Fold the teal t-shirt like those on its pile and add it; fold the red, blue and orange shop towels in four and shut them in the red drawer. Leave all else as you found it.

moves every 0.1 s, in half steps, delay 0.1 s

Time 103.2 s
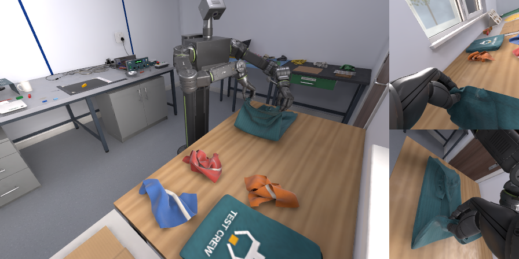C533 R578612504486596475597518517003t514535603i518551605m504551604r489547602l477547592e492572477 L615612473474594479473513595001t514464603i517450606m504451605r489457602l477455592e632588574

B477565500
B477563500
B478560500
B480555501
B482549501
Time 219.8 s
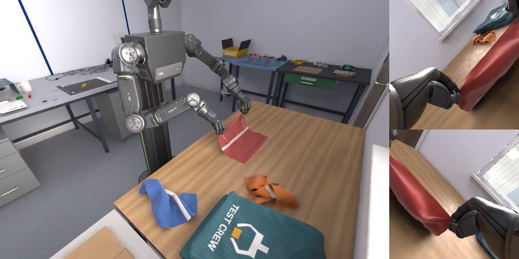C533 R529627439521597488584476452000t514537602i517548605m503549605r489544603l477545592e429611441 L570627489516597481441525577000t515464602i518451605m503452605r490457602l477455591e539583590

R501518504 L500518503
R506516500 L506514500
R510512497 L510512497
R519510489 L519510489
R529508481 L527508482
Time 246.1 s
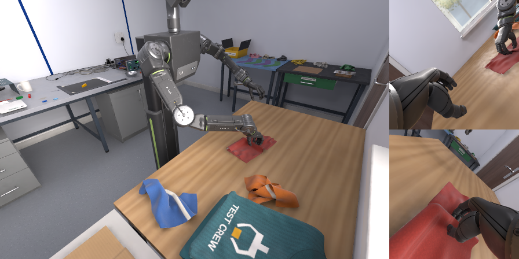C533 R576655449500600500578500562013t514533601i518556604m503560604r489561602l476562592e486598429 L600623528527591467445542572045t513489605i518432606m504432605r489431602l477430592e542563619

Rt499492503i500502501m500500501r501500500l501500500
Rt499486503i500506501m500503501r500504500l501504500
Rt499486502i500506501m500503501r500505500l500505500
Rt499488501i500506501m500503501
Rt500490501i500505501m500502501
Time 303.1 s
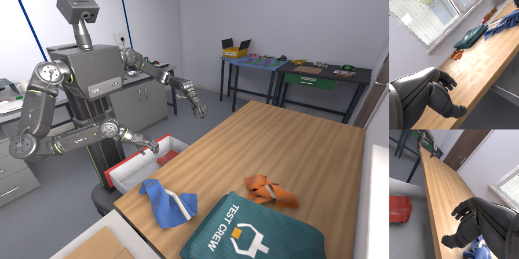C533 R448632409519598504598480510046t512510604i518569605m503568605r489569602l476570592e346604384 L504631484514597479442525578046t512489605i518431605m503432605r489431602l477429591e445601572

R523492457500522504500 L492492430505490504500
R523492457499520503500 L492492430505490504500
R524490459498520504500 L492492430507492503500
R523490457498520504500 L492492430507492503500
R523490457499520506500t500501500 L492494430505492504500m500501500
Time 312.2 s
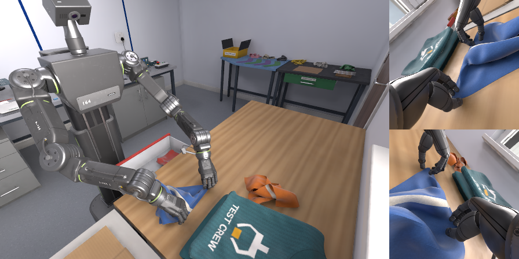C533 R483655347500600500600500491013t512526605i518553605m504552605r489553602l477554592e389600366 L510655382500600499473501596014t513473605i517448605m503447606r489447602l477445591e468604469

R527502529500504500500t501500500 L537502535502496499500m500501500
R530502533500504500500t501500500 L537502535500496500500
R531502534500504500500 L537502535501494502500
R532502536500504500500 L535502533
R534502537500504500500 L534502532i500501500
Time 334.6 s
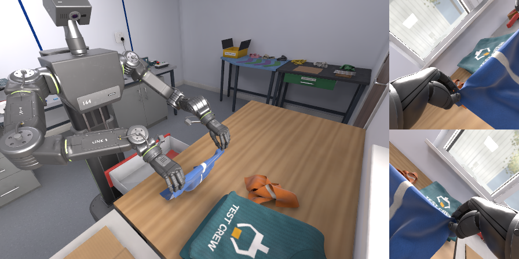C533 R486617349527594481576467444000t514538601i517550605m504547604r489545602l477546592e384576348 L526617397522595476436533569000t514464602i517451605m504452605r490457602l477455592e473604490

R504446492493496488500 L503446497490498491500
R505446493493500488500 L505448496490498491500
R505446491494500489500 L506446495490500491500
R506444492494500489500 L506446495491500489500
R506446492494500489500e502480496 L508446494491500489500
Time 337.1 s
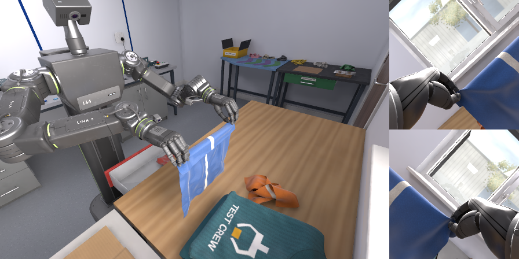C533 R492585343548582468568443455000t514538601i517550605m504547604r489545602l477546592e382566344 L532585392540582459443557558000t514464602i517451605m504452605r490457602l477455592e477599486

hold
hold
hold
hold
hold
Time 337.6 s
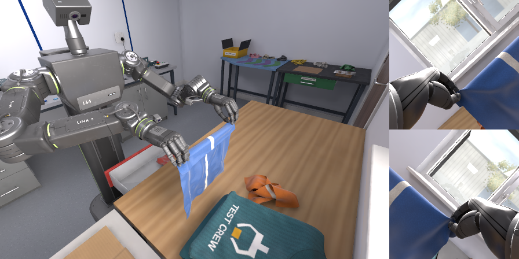C533 R492585343548582468568443455000t514538601i517550605m504547604r489545602l477546592e382566344 L532585392540582459443557558000t514464602i517451605m504452605r490457602l477455592e477598486

hold
hold
hold
hold
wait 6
R494508505 L494508502
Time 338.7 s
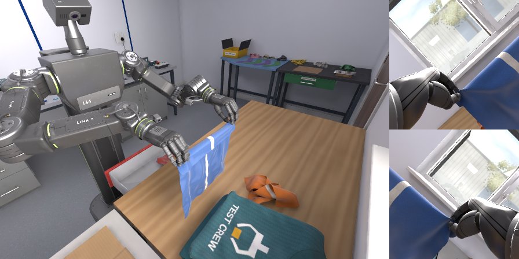C533 R492585343548582468568443455000t514538601i517550605m504547604r489545602l477546592e382566344 L532585392540582459443557558000t514464602i517451605m504452605r490457602l477455592e477599486

R491518508 L491516505
R488526510501500502500 L486524509501500502500
R485528513 L483526511
R483528517 L480528514
R481528518e494510499 L477528514501500502500
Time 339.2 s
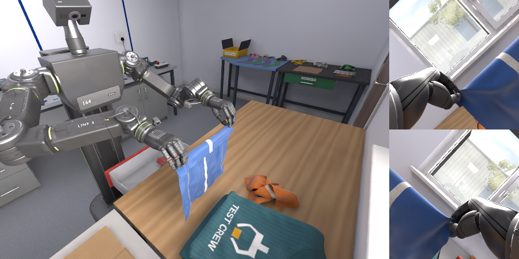C533 R490589345547582469568443454000t514538601i517550605m504547604r489545602l477546592e381568344 L530589393539582459442557559000t514464602i517451605m504452605r490457602l477455592e476601487

R478528518501500502500 L477528516
R477526519 L476528518
R474528522503500503500 L473528520504500502500
R471528524503500503500 L470526523
R466528528502500506500 L466526528505500503500
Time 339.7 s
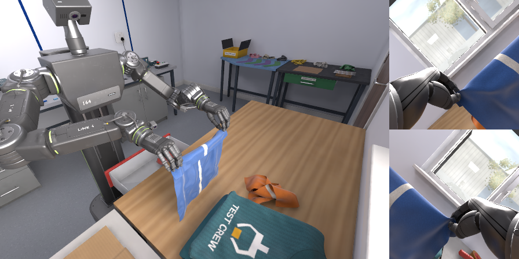C533 R485596350546583470569445454000t514538601i517550605m504547604r489545602l477546592e378572344 L525596397539583461442555560000t514464602i517451605m504452605r490457602l477455592e472605493

R460528530502500506500 L462528532504500505500
R458526535502500506500 L458528535504500505500i500510497
R457528536504500505500 L456526534504500505500
R455528537504500505500e482512497 L457526536504500505500e484510540
R454528536504500505500e482510497 L454528536504500505500e485508541
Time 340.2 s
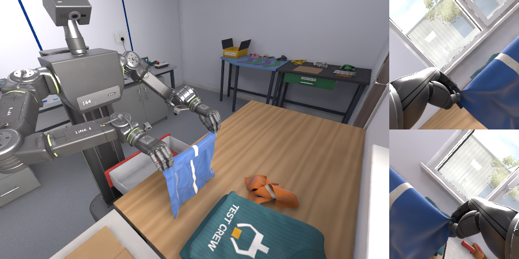C533 R478602356543585471571448453000t514538601i517550605m504547604r489545602l477546592e375575343 L517602404537585463440552561000t515464602i518451605m504453604r490457602l477455592e469608499

R454528536504500507500 L454528536507500505500t500488495e485508538
R455528537505500509500 L454528536509500508500
R454526538506500511500 L454526536509500508500
R454526538508500509500 L454526538508500509500m500503499
R454526538509500511500 L452526540508502509500r500501500
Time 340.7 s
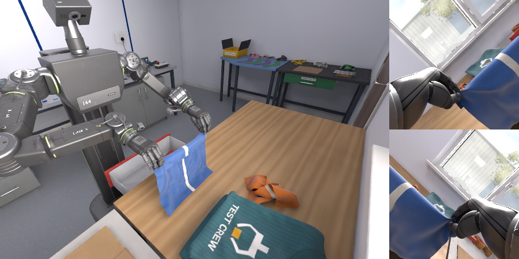C533 R467609364538589475574454451000t514538601i517550605m504547604r489545602l477546592e371578343 L507608412532589467438546563000t515464602i518451606m504453604r490457602l477455592e464611509

R454526538506500511500 L452528540509500508500
R454528538506500511500e494500499 L455528537509500508500
R457528539506500511500e513450487 L457530536510500509500
R460528536506500511500e532406482 L457528533510500509500
R457530533507500512500e541392487 L457530533510500509500
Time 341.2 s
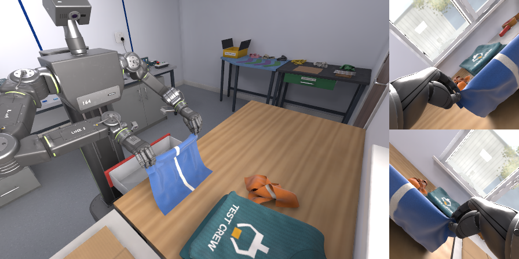C533 R459614372533592479577461449000t514538601i517550605m504547604r489545602l477546592e370577342 L498614419527592472435539566000t515464602i518451606m503454604r490457602l477455592e461611516

R457530530507500512500e544398497 L458530535508500509500
R457530530507500512500e542414504 L458530535508500509500
R459530529507500512500e540434511 L462530532509500508500
R463530528507502512500e532458510 L463530528509500508500
R470532523507502512500e523482509 L470532523509500508500
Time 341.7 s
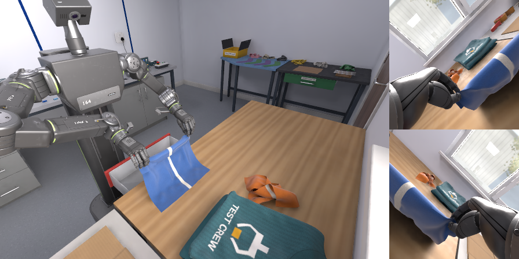C533 R450621379526595483579470447000t514538601i517550605m504547604r489545602l477546592e378558341 L490621427521595478433530568000t515464602i518451606m503454604r490458602l477455592e456611522

R476532518506500511500e514500507 L474534519508500509500
R480534514506500511500e511510507 L480534514509500508500
R486534512506500511500e507510502 L488534510509500508500
R491534508506500511500 L491536508509500508500
R492536506506500511500 L492536506508500509500
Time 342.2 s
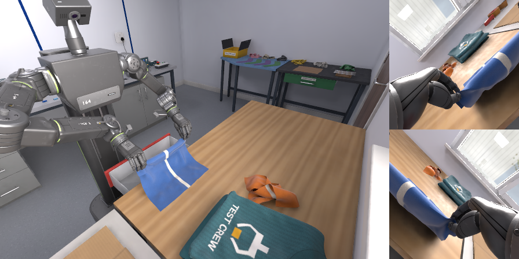C533 R446628382518598488581478446000t514538601i517550605m504547604r489545602l477546592e382557343 L485628430516598485432522569000t515464602i518451606m503454604r490458602l477455592e454611526

R494536505508500509500 L491536505508500509500
R493538504508500509500 L493536504509500508500
R494538502508500509500 L494538502509500508500
R496536501505500509500 L496536501509500508500
R498526501504500507500 L498524501
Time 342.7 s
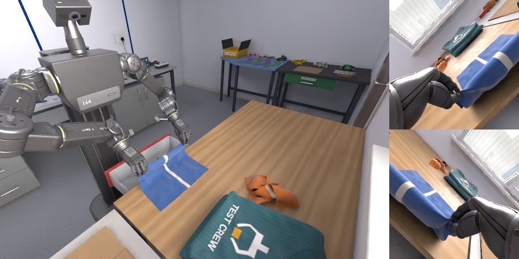C533 R445637383511599493582487445000t514538601i517550605m504547604r489545602l477546592e382561343 L484637431509599491430513571000t515464602i518451606m503454604r490458602l477455592e453613525

L498512501i499510496
R498502501
hold
hold
hold
R505500493500500497500e504492502 L506500492499500498500
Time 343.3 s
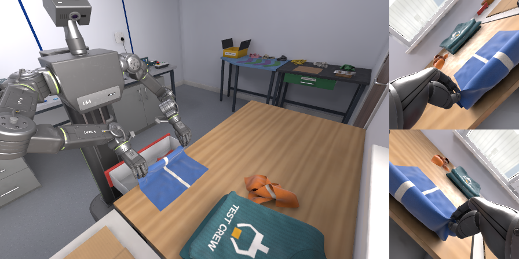C533 R444639384508599494583490445000t514538601i517550605m504547604r489545602l477546592e383563344 L484639431507599493430510571000t515464602i518451605m503454604r490458602l477455592e452613524

R510500487499502496500e501498502 L513500484497500497500
R515502480496502495500e500500500 L519502479496500495500
R516504479496504495500e501504502 L521502478495500497500
R518504477495504494500e501506502 L522504476495500497500
R517504480e501506502 L521504475496500495500
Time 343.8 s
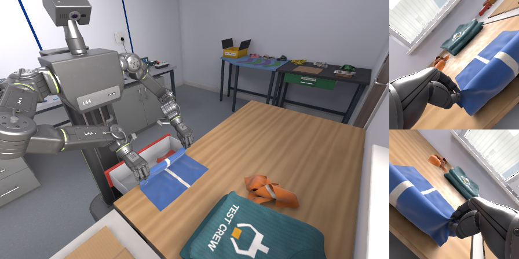C533 R447640380511599492582487444000t514538601i517550605m504547604r489545602l477546592e383563344 L487640428509599490430513571000t515464602i518451605m503454604r490458602l477455592e453614522

R517506480498502494500e500504500 L521506475496500495500
R516508479498502494500 L521506475495500494500
R516510476 L521508475
R516510476 L521510475
R518512475 L522512474
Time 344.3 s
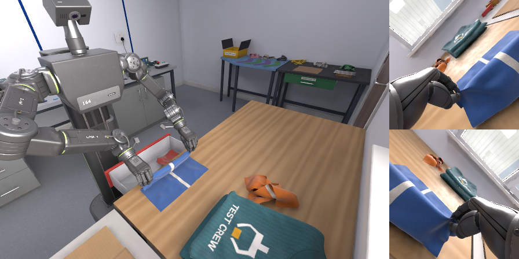C533 R451642375514599490580483443000t514538601i517550605m504547604r489545602l477546592e383564344 L492642422512599488431517570000t515464602i518451605m503454604r490458602l477455592e454615517

R519516476 L519516473
R518518477 L521516475
R515518480 L516518479500500500500
R513518484501500502500e509502505 L514518483503500503500
R513518487504500505500 L513518487505500506500
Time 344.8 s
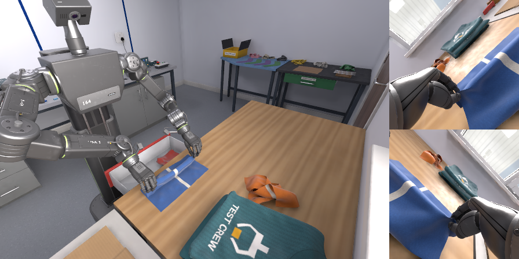C533 R456645370514599490580483443000t514538601i517550605m504547604r489545602l477546592e383565345 L497645417512599488431517570000t515464602i518451605m503454604r490458602l477455592e455617511

R511518488506500508500 L513518487506500508500
R509518490506500511500 L511518488508500506500
R506518492506500511500 L508520491508500506500
R506518495505500509500 L505518493508500506500
R503512497 L503512497505500506500
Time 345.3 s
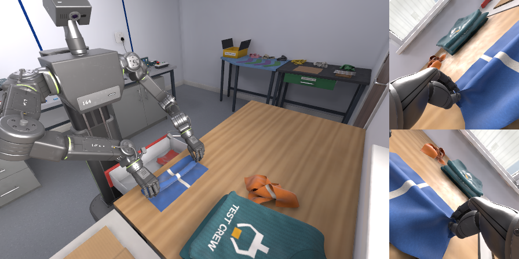C533 R458650368508600494581491442000t514538601i517550605m504547604r489545602l477546592e385565346 L499650414507600493430510571000t515464602i518451605m503454604r490458602l477455592e457617506

R500506500503500503500
L498502501
hold
hold
hold
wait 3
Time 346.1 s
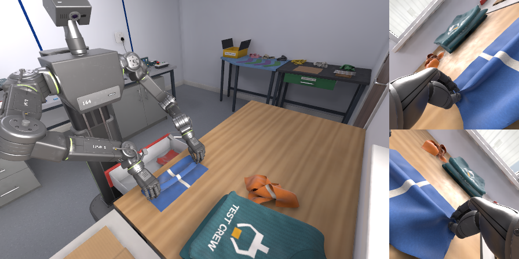C533 R458651368506600496581493442000t514538601i517550605m504547604r489545602l477546592e386566346 L500651414505600495430507571000t515464602i518451605m503454604r490458602l477455592e458616504

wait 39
R498500501 L498500501
R497506503501500502500 L498506501503500500500
R497512503503500503500 L497512503504500502500
R496516501504500505500 L497514503505500503500
R496516501505500506500 L497514503505500506500
R497512500504500507500 L498512501505500506500
R497512500504500507500 L498508501505500506500
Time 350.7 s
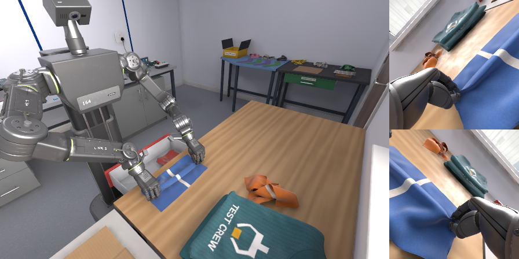C533 R458653368503600498581496442000t514539601i517550605m504548604r489545602l477546592e386567347 L499653414503600497430504571000t515464602i518451605m503454604r490458602l477455592e458617504

Rt501508497 L500506500t499493497i500508497m500502499r500498500l500499500
R500502497i500491497 Lt498502501i500502499m500498500r500494500l499494500
R502502496t500503499i500494498m500500501r500502500l500502500 L503504500t498510503i500498500m500495501r500492500l500492500
R503502495t499495501i500499499m499503501r500506500l500505500 L503504497r500493500l500494500
R503502495t499487503i500504500m499507502r500508500l499509500 L505502496t498513501i499494500m500494500r500493500l500493500
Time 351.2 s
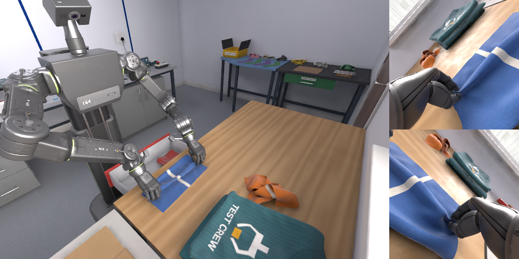C533 R458654368500600500581500442000t514538602i517550605m504547604r489545602l477547592e387567347 L499654414500600499430500571003t514466603i518450605m503451605r490452602l477450592e459616502

R503502495i500503501m500505502l500506500 L503502497t498511501i500498500m500499500r500497500l500497500
R503500495t499486502i500508501m500510502r500507500l500507500 L504502499t498515501i500495500m500496500r500495500l500494500
R503500495i501506501m500508502r500503500l501503500 L504502499i500498500m500498500r500497500l500497500
R503500495t499487500i501511500m500512501r500506500l500506500 L506502498t498515500i500495500m500495500r500495500l500495500
R505500493t499492500i500507500m500507501r500502500l500502500 L506502498i500498500m500497500r500497500l500498500
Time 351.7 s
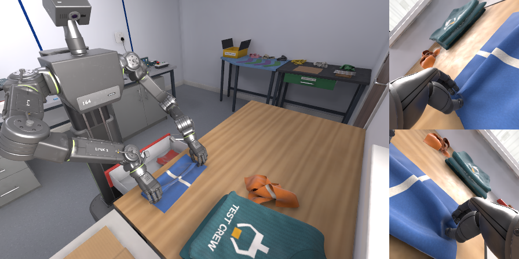C533 R459654367500600500581500442018t513523604i518554605m504555605r489555602l477557592e387567347 L501654413500600500430500571020t514477604i518444605m503445605r490444602l477442592e459616501

R505500493t499490500i500509500m500510501r500505500l500505500 L506502498t497513500i500495500m500495500r500495500l500495500
R505500493t499492500i500503500m500504500r500504500l500505500 L506500498i500496500m500496500r500496500
R505500493t499492500m500505500r500505500l500506500e504494502 L506500498t498509500i500495500m500495500r500495500l500495500
R505500493t499492499i500502500m500505499r500505500l500505500 L506500498i500496500m500495500r500496500l500496500
R503498495m499506500r500504500 L506500498t499506500i500496500m500496500r500496500l500496500
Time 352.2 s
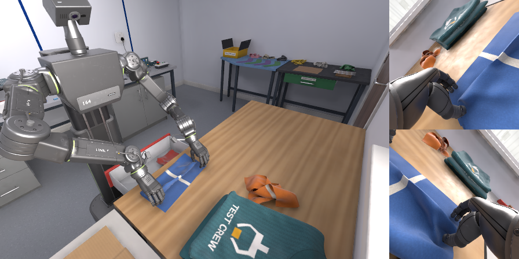C533 R460655366500600500581500442041t513511604i518564605m504565605r489562602l477565592e388566348 L502654412500600500430500571041t512491604i518438605m503438605r490437602l477435592e460616500

R502498496t500494499i500504500m499506500r500505500l500504500 L505500496t499505500i500495500m500495500r500495500l500495500
R502498496m500501500 L503500497t499503500
R502498496t500500501i500504500m500501500r500505500l500505499 L503500497t499503500i500496500m500496500r500496500l500497500
Rt500503501r500503500 Lt499502500i500497500l500497500
Rt500506501i500496500m500499500r500498500l500498500 L503500500t499500500
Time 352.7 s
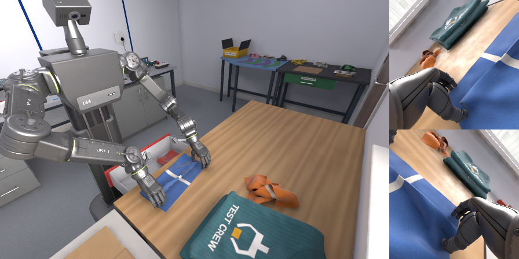C533 R461654365500600500581500442052t512504603i518568605m503570605r489569602l477570592e388566348 L503654412500600500430500571052t512496604i518432605m503432605r490431602l477430592e460615499

R500500500t501513500i499492500m500497500r500493500l500493500 Lt499499500l500499500
Rt501518499i499489499m500494500r500493500l500493500 Lt499497501
Rt501512499r500493500l500493500 Lt499496501
R498498501t500505499i500494499m500494499r500493500l500493500 L500498500t499496501
R498494501t499487501i501510501m500504500r500507500l500506500 L500494500t499495500
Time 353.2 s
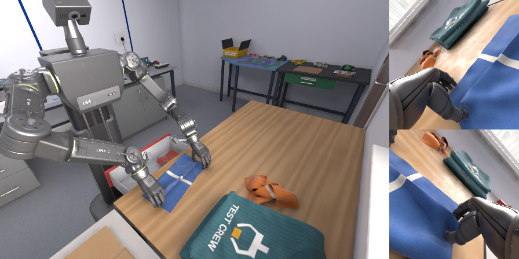C533 R461654364500600500581500442028t513521604i517559604m503565605r489562602l477564592e388566348 L504654411500600500430500571054t512496605i518430605m503430605r490430602l477427592e460615499

R500488500t499484501i501513501m500507501l501508500 L500490500t500495500
R500476500t500489501r500509500 L498478501t500495500
R498466501t500497500i500504500r500504500l501504500 L498466501t501497500
R497452503l500503500 L498450501t501500500
R498442501e496460493 L498440501
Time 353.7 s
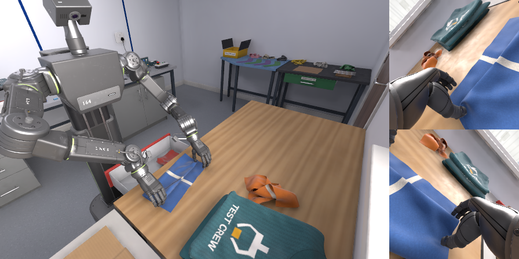C533 R461650364500600500581500442049t513508605i518570605m503570606r489570602l477571592e387563346 L504651411500600500430500571048t512490605i518430605m503430605r490430602l477427592e462614499

R497430500e492452491 L498430501
R497426500e491448492 L498426501e533472499
R498444501 L498446501e531474500
L498470501
hold
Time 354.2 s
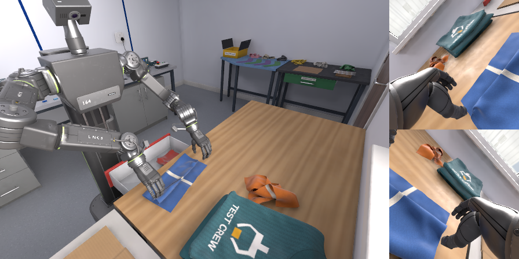C533 R461638364500600500581500442049t513508605i518570605m503570606r489570602l477572592e386555345 L504638411500600500430501571048t513491605i518430605m503430605r490430602l477427592e466611499

hold
hold
hold
R503508500t500503500i500499500m500499500r500499500l500499500 L490510503500498500500t500498500i500501500m500501500r500502500l500503500
R508518501500498500500t500508499i500496500m500497499r500497500l500497500 L484522506500494500500t500493500i500504500m500502500r500504500l500505500
R511526501t500501500i500499500m500499500 L480530507500492500500t500496500i500505500m500504500
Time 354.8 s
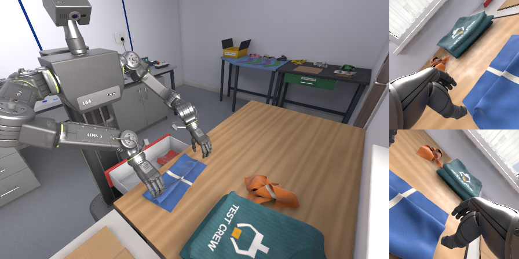C533 R462638364500600500581500442047t513510605i518569605m503570606r489570602l477571592e386555345 L503638412500600500430500571047t513490605i518430605m503431605r490431602l477430592e466611500

R513526503500496500500t500506500i500496500m500497500r500497500l500497500 L480532507500490500500t500496500i500503500m500502500r500505500l500504500
R513526503t500500501i500498500l500499500 L481532505500490500500t500499500i500502500m500502500r500502500l500502500
R510526502500496500500t500504500i500498500m500499500r500497500l500498500 L482530507500490500500t500496500i500505500m500505500r500504500l500504500
R508526501500496500500t501510498i500494499m500497499 L485528504502490499500
R506524501t500501500i500499500m500498500r500497500l500497500 L488526505500490500500i500502500m500501500r500505500l500505500
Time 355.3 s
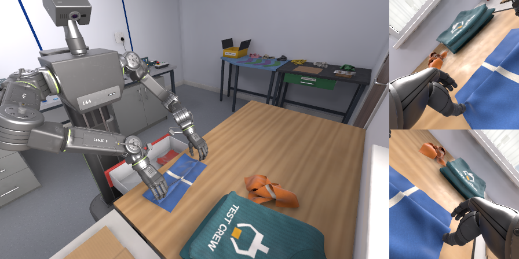C533 R465644364500600500583500444038t513516605i518565605m503567605r489565602l477567592e389559347 L500645413500600500425500566035t513484605i518437605m503436605r490437602l477435592e462614501

R504524502502496499500t500504500i500497500m500497500 L490528503500492500500t500491498i500504499m500502499
R503524500t499496500i500500501m500498500e509516508 L494526502500492500500t500499500i500501500m500501500
R500526500t500497500i500499500m500498500e509514508 L496528501t500494499i500504500m500503500
R500526500499498498500 L497526503t500501500i500501500m500501500
R498522501 L497524503t500497500i500501500m500501500
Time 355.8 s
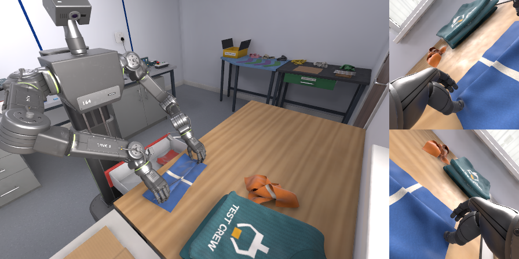C533 R466649364500600501584501446033t513517604i518562605m503563605r489563602l477565592e390563348 L499651413500600500421500561025t513478604i518441605m503439605r490441602l477439592e459616500

R498518501 L498518501t500502500m500502500
R498512501
L497504500
hold
L498500501
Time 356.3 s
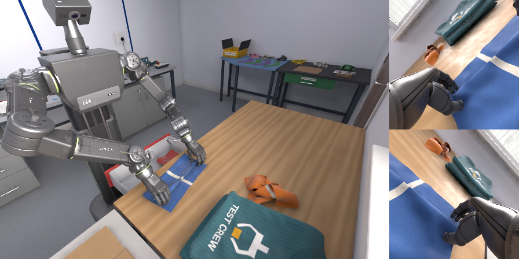C533 R466653365500600500584500446034t513516604i518562605m503563605r489563602l477565592e391565349 L498654413500600500421500561025t513479604i518442605m503441605r490441602l477439592e458616500

Rt500502500i500498500m500498500r500498500l500498500 Lt500499500i500501500m500501500r500501500l500501500
Rt500505500 Lt500497500i500502500r500506500l500505500
Rt500502500i500499500 Lt500499500i500501500r500501500l500501500
Rt500506499i500497500m500498500 Lt500496500i500502500m500501500r500505500l500504500
Rt500501500i500498500m500498500r500498500l500498500 Lt500500501i500501500m500502500r500499500l500499500
Rt500503500 Lt500498500i500502500m500501500r500504500l500504500
Rt500500501i500498500m500498500r500498500 L496498501t500492498i500505499m500503499r500504500l500504500
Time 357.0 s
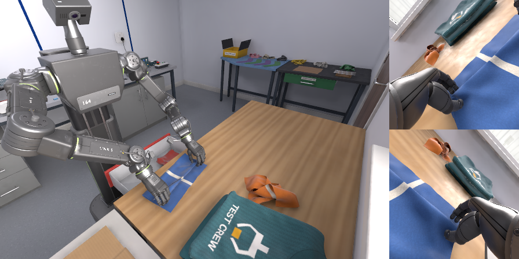C533 R466653365500600500584500446025t513521604i518558605m503559605r489560602l477562592e391565349 L498654413500600500421500561021t513477604i518444605m503443605r490445602l477443592e458616501

Rt500502500m500499500r500497500l500497500 Lt500498500i500501500m500501500r500502500l500502500
Rt500508498i500495499m500497499r500493500l500493500 L494498502t500494499i500502500m500502500r500502500l500502500
Rt500503500i500497500m500496500r500496500l500496500 L495498504t500503501i500499501m500499501r500499500l499499500
Rt500504499i500498500m500499500r500496500l500495500 Lt500495499i500503500m500502500r500502500l499503500
Rt500498501m500499501r500501500l500500499 L497500503t501489497i500507498m500504499r500503500
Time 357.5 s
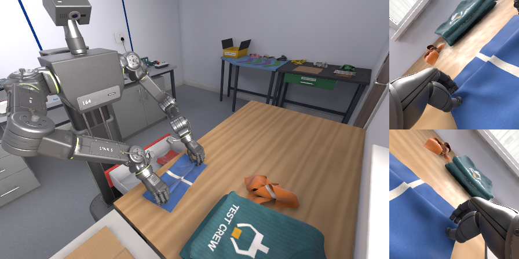C533 R466653365500600500584500446016t513526604i518554605m503555605r489554602l477556592e391565349 L498654414500600500421500561014t513472604i518446605m503445605r490448602l477446592e458616501

Rt500502500i500498500m500499500r500497500l500497500 Lt501487496i500508498l500503500
Rt501508498i500495499m500497499r500496500l500497500 Lt501489496i500507498m500504499r500503500l500503500
Rt501516494i500491497m500495498r500495500l500496500 Lt500496498i500503499
Rt501515495m500495499l500497500 Lt501492497i499505498m500503499r500502500
Lt501491497i499506498m500503499l500501500
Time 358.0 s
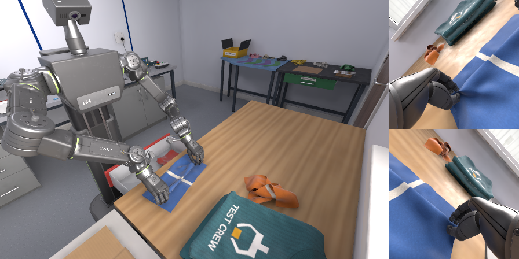C533 R466653365500600500584500446004t514534602i518549604m503553604r489550602l477552592e391565349 L498654414500600500421500561001t514464602i518452604m503449604r490452602l477451592e458617501

Ri499496499r500499500l500498500
Ri499494499m500497499r500498500 Lt501491496i500507498m500503499r500501500l500501500
Rt501508497l500498500 Lt501491496i500508497l500502500
Ri500493498m500497499r500498500 Lr500501500
Rt501509496m500497499r500498500l500498500
Ri500492497 Lt501490496
Rt501510496 Lm501503499
Lr500501500
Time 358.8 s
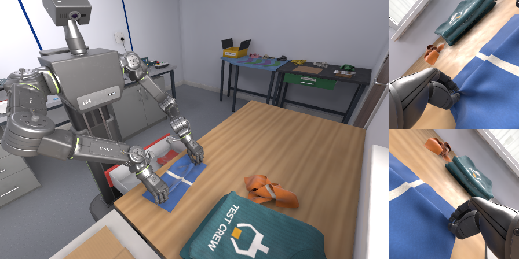C533 R466653365500600500584500446000t514536602i518549604m503549604r489546602l477547592e391565349 L498654414500600500421500561000t514463602i518451605m504450604r490454602l477453592e458617501

Lm500504499
Rm501497499r500499500
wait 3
R496490501495500494500 L495488504494498492500
R494480502490500485500 L492476506488500486500
R493474504488500479500 L489470506485500479500
R492472506485500476500 L491470505484500477500
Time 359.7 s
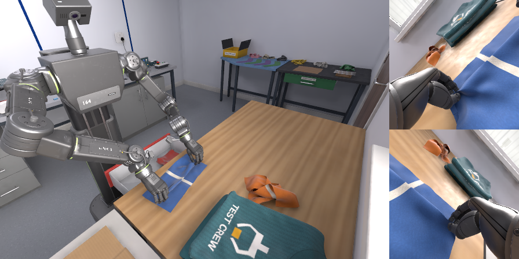C533 R466651364503600498584496446000t514536602i518549604m504549604r489545602l477547592e390565348 L498653414503600497421504561000t514463602i518451605m503451605r490455602l477453592e457617503

R494476505485500476500 L494474505484500477500
R494482505485500476500 L494478505482500478500
R494486502483500473500e487522497 L495482504480500475500
R494488502480500470500e489524499 L495486504477500472500
R493490504479500465500e488532502 L494488505476500468500
